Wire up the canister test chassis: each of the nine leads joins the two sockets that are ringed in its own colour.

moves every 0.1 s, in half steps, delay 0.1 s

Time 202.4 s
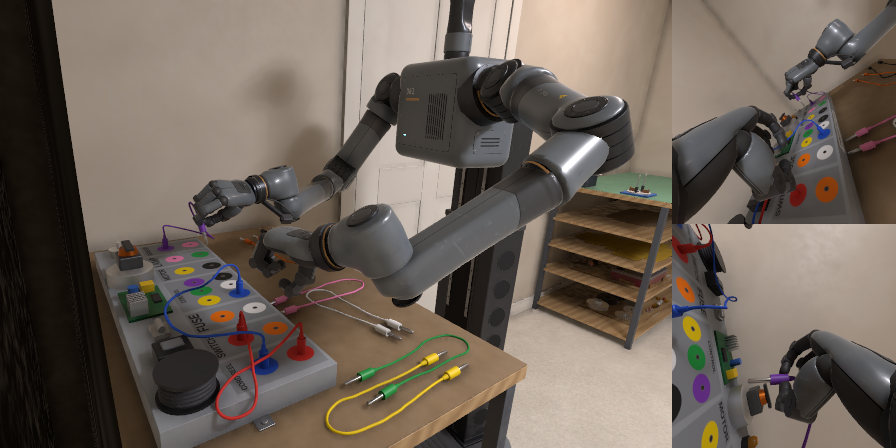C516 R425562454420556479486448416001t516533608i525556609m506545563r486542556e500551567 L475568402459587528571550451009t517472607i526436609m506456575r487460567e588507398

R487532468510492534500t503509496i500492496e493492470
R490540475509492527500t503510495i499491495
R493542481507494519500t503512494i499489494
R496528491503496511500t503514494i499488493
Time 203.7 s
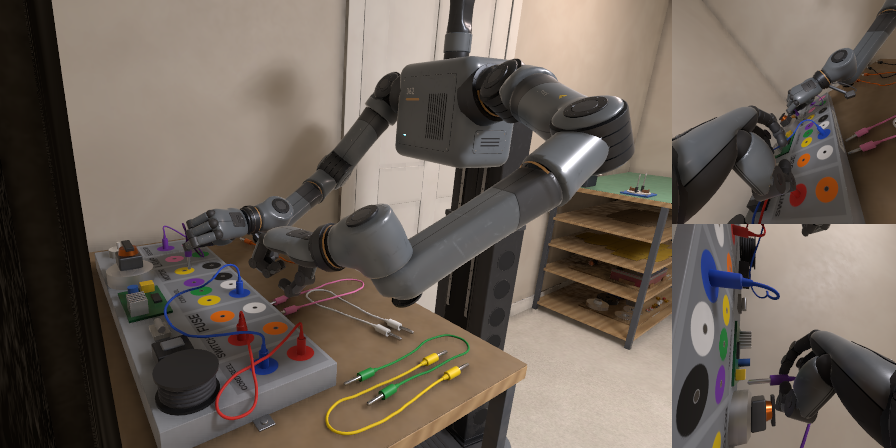C516 R421572446409536478503453412001t515533608i525555609m506545563r486543556e496548559 L475568402459587528571550451009t517472607i526436609m506456575r487460567e588507398

R505526503
R506528501
R504524500
R502516501
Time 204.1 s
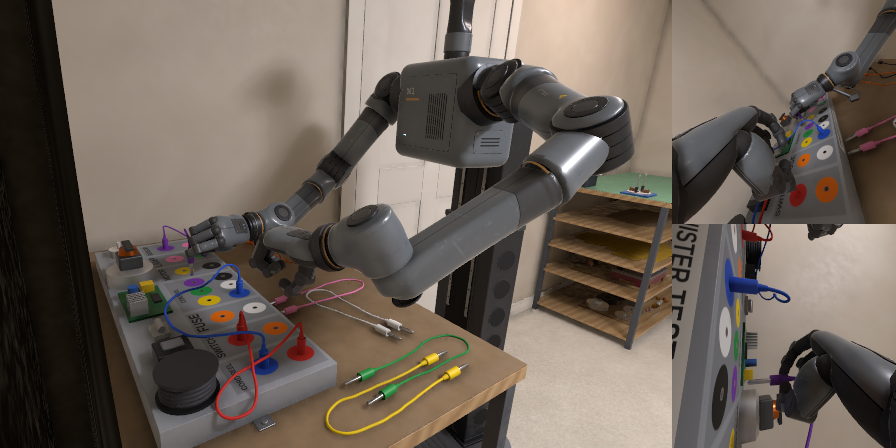C516 R422576447409536478503453412001t515533608i525555609m506545563r486543556e496547559 L475568402459587528571550451009t517472607i526436609m506456575r487460567e588507398

R502512501
R500510500
R500510500
R502510501
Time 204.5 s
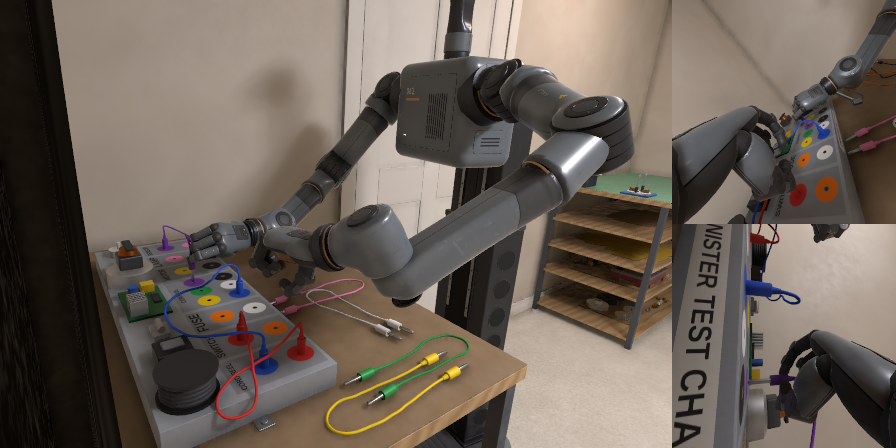C516 R423579447409536478503453412001t515533608i525555609m506545563r486543556e495547558 L475568402459587528571550451009t517472607i526436609m506456575r487460567e588507398

R502510501
R500506500
hold
R500500500
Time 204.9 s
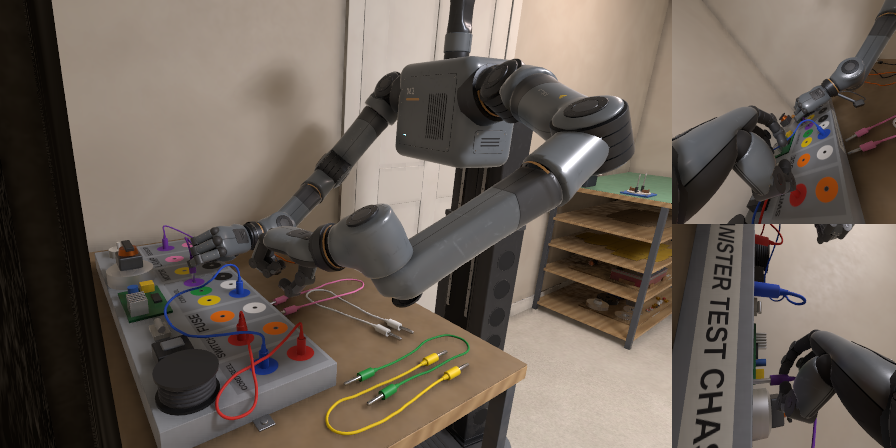C516 R423581447409536478503453412001t515533608i525555609m506545563r486543556e495546558 L475568402459587528571550451009t517472607i526436609m506456575r487460567e588507398

hold
hold
R502500501498500499500
R502502501
R502508501
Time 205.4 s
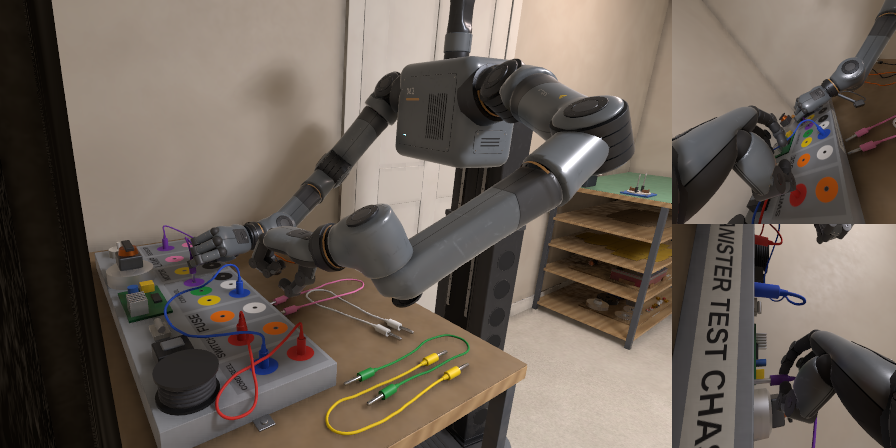C516 R423581447410536477503453412001t515533608i525555609m506545563r486543556e495546558 L475568402459587528571550451009t517472607i526436609m506456575r487460567e588507398

R502514501501500498500
R500514500500502488500
R497512501503502476500t504510495i499491494
R497508501504502470500t504512494i499489493
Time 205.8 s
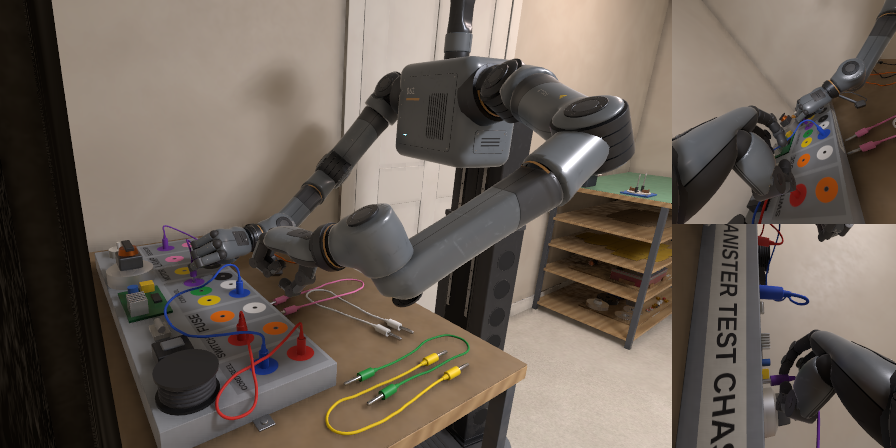C516 R423583447412541478499453412000t515533608i525555609m506545563r486543556e496547558 L475568402458587528571550451009t517472607i526436609m506456575r487460567e588507398

R499508502503502472500t505514493i499488492
R500516500502500482500t505516492i499486491
R500524500501500494500t506517491i499484490e489494498
R502534501t507519491i499483489
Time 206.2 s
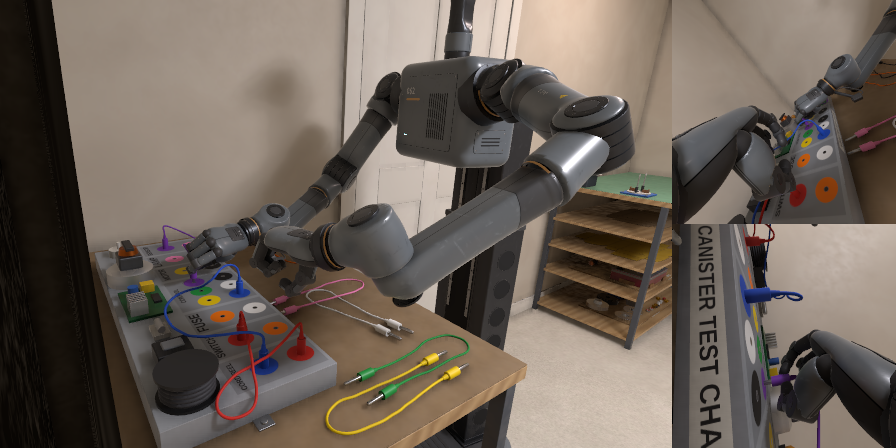C516 R423585447419555479492455411000t513534607i525555609m506545563r486543556e500550556 L476567402458586528571550451009t517472607i526436609m506456575r487460567e588507398

R501542503t507518491
R499546502
R499548502
R499546502
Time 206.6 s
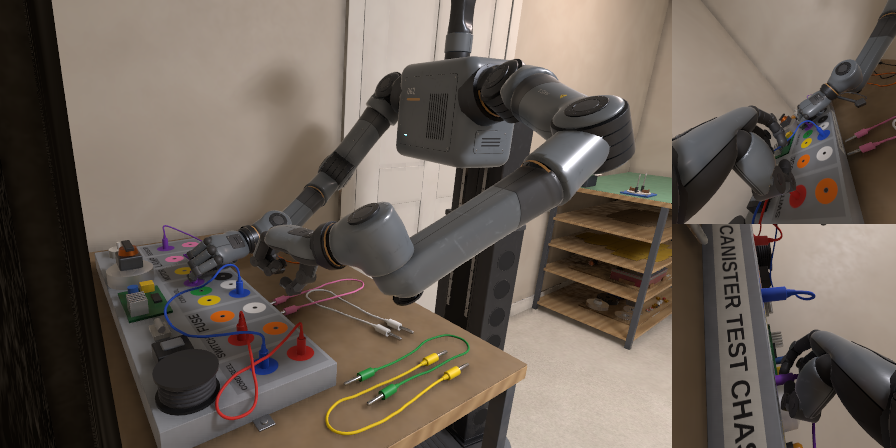C516 R423589447419555480491454412000t510537605i525555609m506545563r486543556e497548555 L476567402458586528571550451009t517472607i526436609m506456575r487460567e588507398

R499540502
R499520502
R499502502
R497498501i498482488
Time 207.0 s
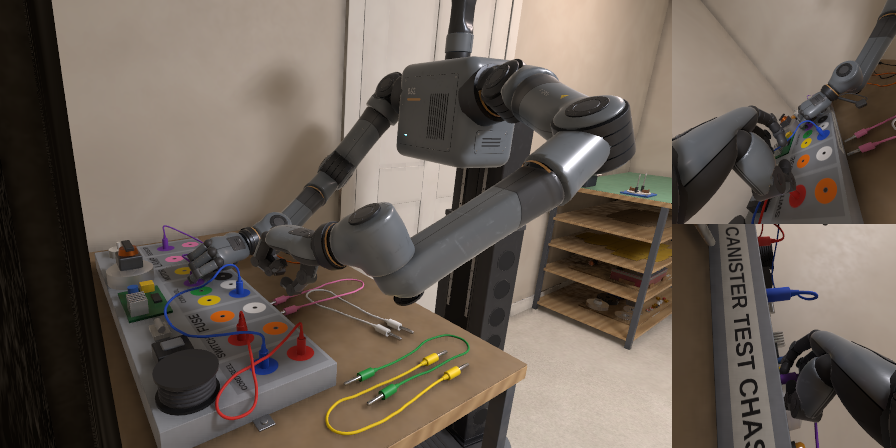C516 R423590447419555480491454411000t508538605i525556609m506546563r486543557e497547555 L476567402458586528571550451009t517472607i526436609m506456575r487460567e588507398

hold
hold
R497500501
Rt511516493i499481487
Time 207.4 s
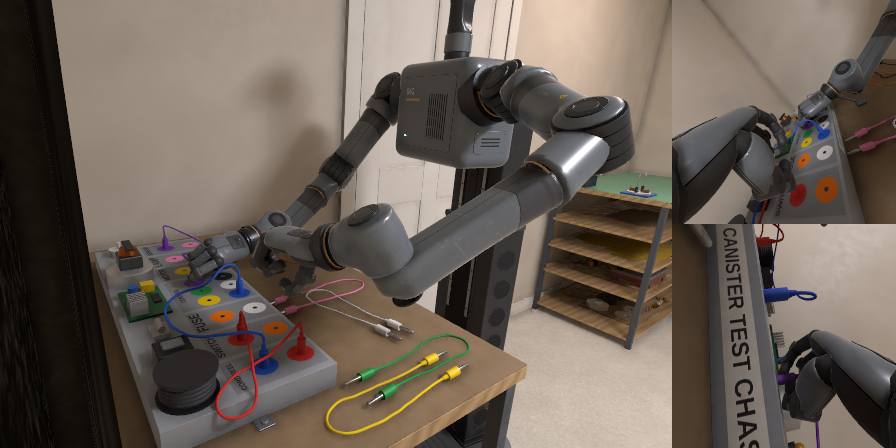C516 R423590447419556480491455411000t509538606i525555610m506545563r486543556e498548556 L475567402458586528571550451009t517472607i526436609m506456575r487460567e588507398

hold
R498500499
R497498501
R497494501
Rt510516492i499482487
Rt510517492
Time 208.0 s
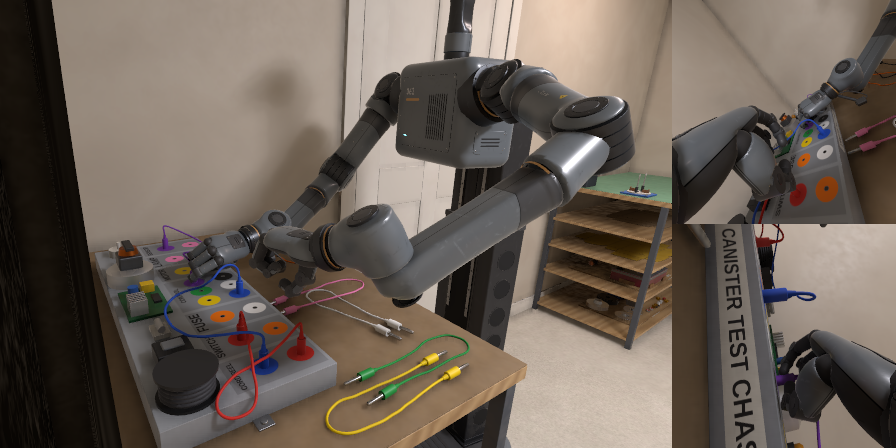C516 R423589447419556480491455411000t510537606i525554610m506545563r486543556e498549556 L475568401458587528571550451009t517472607i526436609m506456575r487460567e588507398

Rt510518491i499481486
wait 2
Rt509512494i499487490m500499503r500499503
R497498501t506501499i500500496m500500506r500499505
Rt505493501i501508498m500499510r500498508
R497496501t505492502i501510499m500500507r500500507
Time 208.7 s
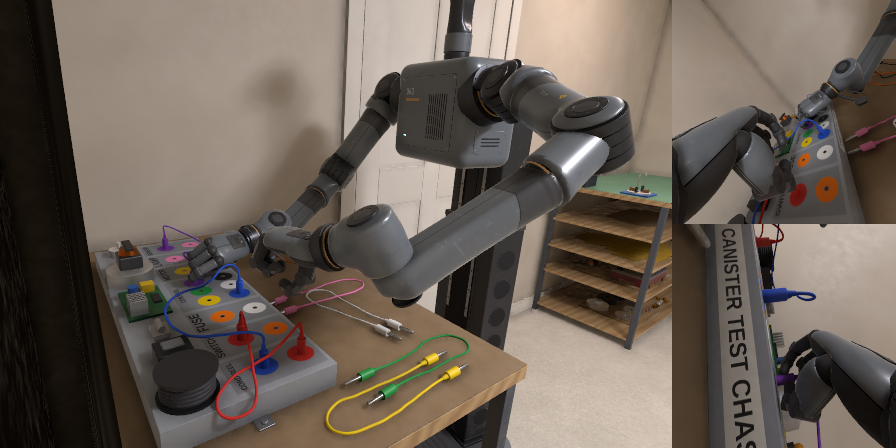C516 R423589447419556480491455411000t510536606i525555610m506545566r487542558e498549556 L475568401458587528571550451009t517472607i526436609m506456575r487460567e588507398

R498488499t506492501i501509500m500500506r500499507
R498480499t506494501i501504501m500499504r500499505
R498476499t504497500m500500504r500499502
R499480502t500501500i500499500m500500503e500500504
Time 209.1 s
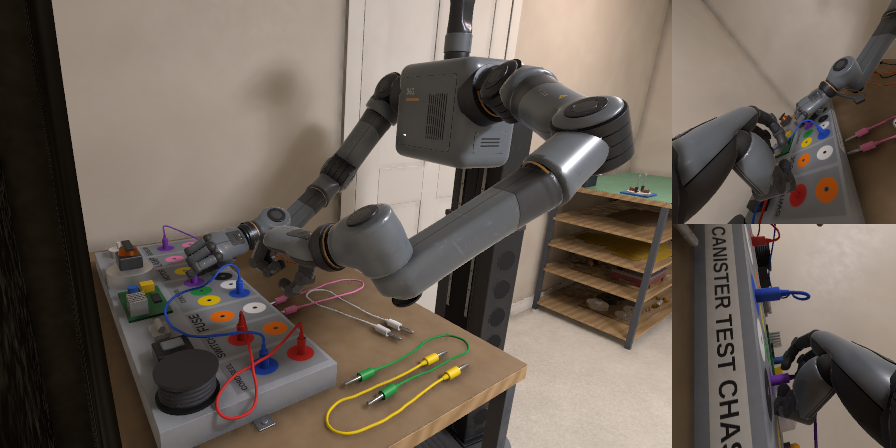C516 R423587447419556480491455411010t518528608i526565609m506544574r487541567e499549557 L475568402459587528571550451009t517472607i526436609m506456575r487460567e588507398

R502486501r500500499e494496506
Rm500500499e492496505
R500498500
hold
